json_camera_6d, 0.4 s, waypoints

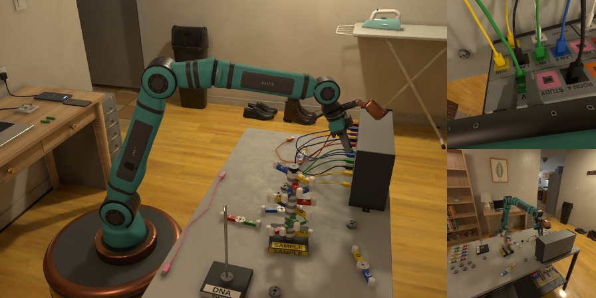R 433 -5 1447, 43 85 32, 32 -47 83, 15. Base. Camera 897, -2 -87 -49
{"arm": {"position": [0.433, -0.005, 1.447], "rotation": [-0.847, 0.253, 0.468, 0.316, -0.468, 0.825], "gripper": 0.015}, "base": [0.000, 0.000, 0.000]}

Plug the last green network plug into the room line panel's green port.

{"arm": {"position": [0.449, -0.003, 1.442], "rotation": [-0.844, 0.258, 0.470, 0.317, -0.468, 0.825], "gripper": 0.000}, "base": [0.000, 0.000, 0.000]}
